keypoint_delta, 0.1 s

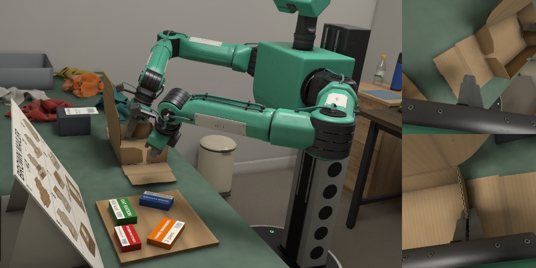R -217 549 1405, -34 93 -15, -36 1 93, 2. L -94 477 1091, -27 83 48, 33 -39 86, 0. Base. Camera 1395, 3 35 94, 100 -8 0

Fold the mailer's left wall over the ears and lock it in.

R492492521502499492505501483 L523522478465479508474485509 B500500500
